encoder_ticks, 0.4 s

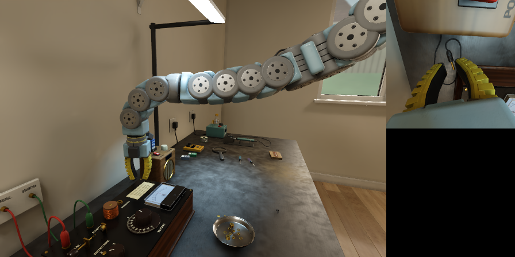R joints 4 21 -20 6 -18 -30 83, 695 282 69, -1 -1 -100, -77 -63 1, 20. Torso joints 366. Base. Camera 127 642 415, 64 -73 -24, -75 -66 1
2092,2282,1823,2112,1844,1704,2992,20,366,0,0,2048

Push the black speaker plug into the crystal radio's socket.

2046,2292,1860,2085,1890,1740,2998,19,366,0,0,2048
